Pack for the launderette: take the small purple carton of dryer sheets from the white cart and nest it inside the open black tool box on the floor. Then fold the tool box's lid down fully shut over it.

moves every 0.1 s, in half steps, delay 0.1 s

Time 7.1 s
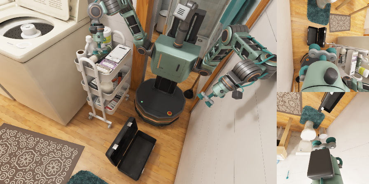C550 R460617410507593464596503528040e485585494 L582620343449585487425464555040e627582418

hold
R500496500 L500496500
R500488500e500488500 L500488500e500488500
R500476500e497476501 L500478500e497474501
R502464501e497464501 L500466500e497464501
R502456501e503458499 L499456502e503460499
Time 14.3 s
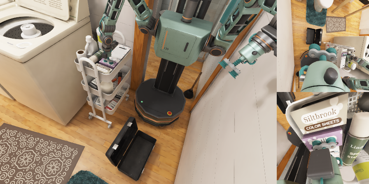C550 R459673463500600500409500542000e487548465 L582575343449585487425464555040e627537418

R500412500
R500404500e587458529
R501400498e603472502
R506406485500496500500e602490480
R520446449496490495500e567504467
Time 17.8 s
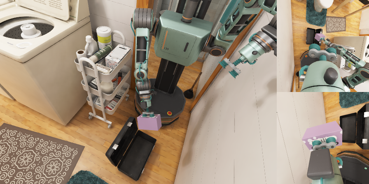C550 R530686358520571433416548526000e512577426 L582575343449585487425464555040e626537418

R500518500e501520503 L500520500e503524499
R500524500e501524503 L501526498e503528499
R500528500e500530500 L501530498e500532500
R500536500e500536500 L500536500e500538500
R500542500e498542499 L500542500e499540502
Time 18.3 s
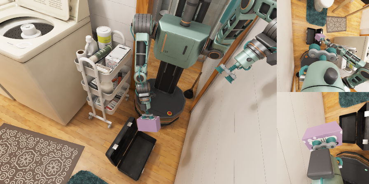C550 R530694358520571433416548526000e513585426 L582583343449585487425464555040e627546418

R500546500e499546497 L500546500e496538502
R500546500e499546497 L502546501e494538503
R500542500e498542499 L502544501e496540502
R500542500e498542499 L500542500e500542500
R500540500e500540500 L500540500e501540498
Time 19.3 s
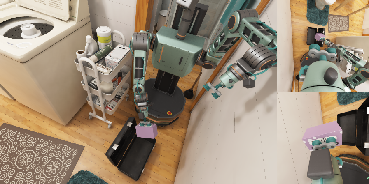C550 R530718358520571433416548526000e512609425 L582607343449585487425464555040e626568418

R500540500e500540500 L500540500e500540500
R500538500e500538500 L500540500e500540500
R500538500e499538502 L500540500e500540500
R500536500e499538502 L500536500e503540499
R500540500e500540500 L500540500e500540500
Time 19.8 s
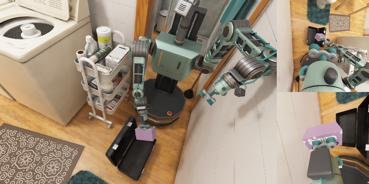C550 R530728358520571433416548526000e512618425 L582617343449585487425464555040e626577418

R502540501e500540500 L502542501e500540500
R500540500e500540500 L500540500e500540500
R500538500e500538500 L500536500e501540498
R500538500e499538502 L500538500e501540498
R500540500e500540500 L501542498e500540500
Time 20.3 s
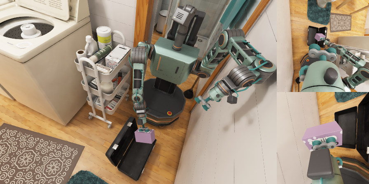C550 R530739358520571433416548526000e512629425 L582628343449585487425464555040e626588418

R500540500e500540500 L500542500e500540500
R500538500e499538502 L500538500e500540500
R500540500e500540500 L502540501e499540502
R500538500e500540500 L502540501e500540500
R500540500e500540500 L500540500e500540500
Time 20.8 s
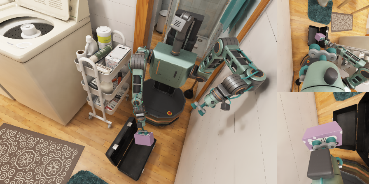C550 R530752358520571433416548526000e512642425 L582641343449585487425464555040e626602418

R500538500e499538502 L500538500e501540498
R500538500e499538502 L500540500e500540500
R500538500e500538500 L500540500e500540500
R502540501e500540500 L500540500e500540500
R500538500e500538500 L500538500e500540500
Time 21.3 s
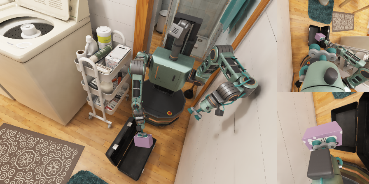C550 R530762358520571433416548526000e512651425 L582651343449585487425464555040e626610418

R500538500e500538500 L500540500e500540500
R500540500e500540500 L500540500e500540500
R500540500e500540500 L500540500e500540500
R500538500e499538502 L500540500e500540500
R500536500e499538502 L500538500e502540501
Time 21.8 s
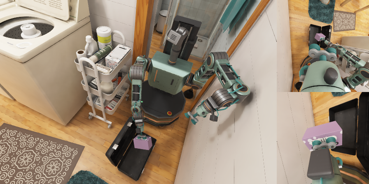C550 R530774358520571433416548526000e512665425 L582663343449585487425464555040e626624418

R500540500e500540500 L500540500e500540500
R500538500e500538500 L500538500e500540500
R500534500e501534503 L500534500e504540498
R499526502e500528507 L500526500e509540496
R500520500e500522504 L502520501e505530499
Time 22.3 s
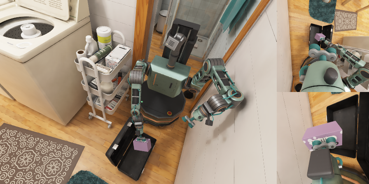C550 R530783358520571433416548526000e512673425 L582672343449585487425463555040e626633418

R500514500e499516502 L500514500e500516500
L500508500e499506502
hold
hold
hold
hold
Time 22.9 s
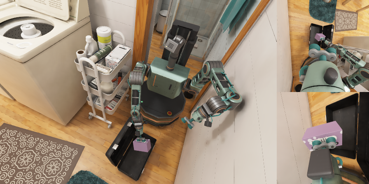C550 R530785358520571433416548526000e512677426 L582675343449585487425464555040e627637418

R500504500 L500504500
R500514500e500516500 L500516500e498516499
R500530500e500530500 L500530500e500532500
R500544500e500542500 L498544499e499540502
R500552500e499550495 L500552500e494540503
R500546500e499544497 L500546500e495540501
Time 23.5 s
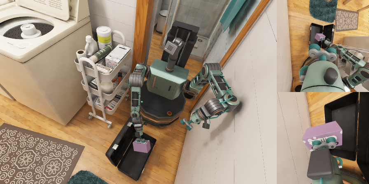C550 R530793358520571433416548526000e512686425 L582683343449585487425464555040e626645418

R500540500e500540500 L500540500e497540501
R500536500e499538502 L502538501e500540500
R500538500e499540502 L500540500e502540501
R500538500e500538500 L500538500e503540499
R500532500e501534503 L500532500e505540499
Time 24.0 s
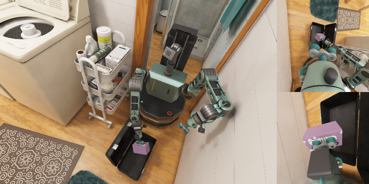C550 R530805358520571433416548526000e512697425 L582694343449585487425464555040e626656418

R500518500e501520505 L500518500e508532498
hold
hold
hold
hold
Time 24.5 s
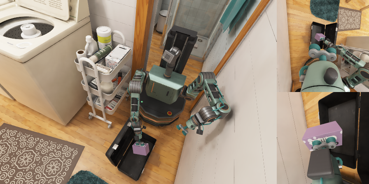C550 R530808358520571433416548526000e513699426 L582697343449585487425464555040e627660418

hold
R502500501507500504500e502496501
R502498501514502508500e505492503
R500498500517502510500e505492503
R502504501521504512500e503496502
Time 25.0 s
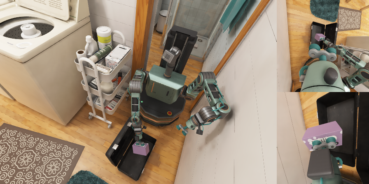C550 R530808358517575437415544529000e513698426 L582697343449585487425464555040e627660418

R502510501527504513500e505504499
R502514501531502513500e508512493
R502524504534502513500e508522486
R502534508534502513500e508536479
R501550510534502508500e505550475
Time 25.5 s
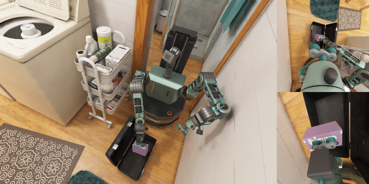C550 R531813359505592462412522542000e515703424 L582697343449585487425464555040e627660418

R500564512534502506500e510564471
R499582513535500504500e513580469
R501594514531500502500e506596469
R503594511522500501500e505596475
R500586507515500502500
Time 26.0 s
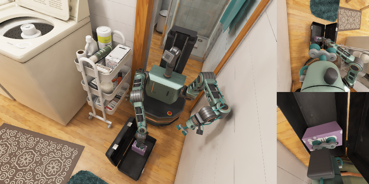C550 R531832362501600491412505547000e517720417 L582697343449585487425464555040e627660418

R500572504509500501500
R499558502504500500500
R499542502
R500528500
R500514500
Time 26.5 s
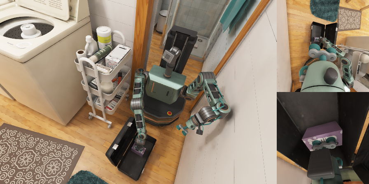C550 R531851363500600500412500547000e519740414 L582698343449585487425464555040e627660418

hold
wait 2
R500500500
R500504500
R500508500
R500500500
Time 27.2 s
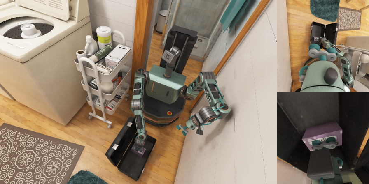C550 R531852363500600500412500547000e520741414 L582697343449585487425464555040e627660418

hold
hold
hold
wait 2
R500498500501500498530
R500494500
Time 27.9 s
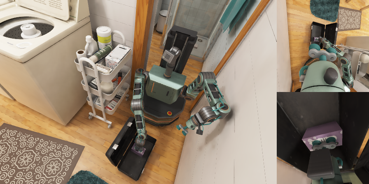C550 R531852363500600500412500547000e520741414 L582697343449585487425464555040e627660418

R500480500
R500464500
R501444498
R501424498
R498410499
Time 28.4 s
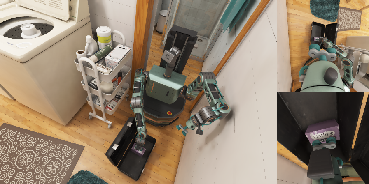C550 R531840363500600500412501547040e518729415 L582698343449585487425464555040e627660418

R497402501500498500500
R487402502503488499500
R474406506505478499500
R460412509508466498500
R449416512509458496500
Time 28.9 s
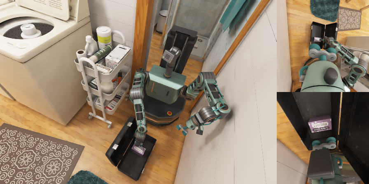C550 R525814364501600503405500532040e516708421 L582698343449585487425464555040e627660418

R444420514511452493500
R441424514511450493500
R439428513511448493500
R441432514510450490500
R438434515510450490500
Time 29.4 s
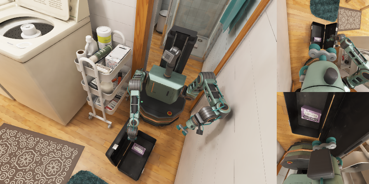C550 R509793368505599514401507485040e511696428 L582698343449585487425464555040e627660418

R438434515509450489500
R439436513510448487500
R439438513509450484500
R441440514509452484500
R444444514508454486500
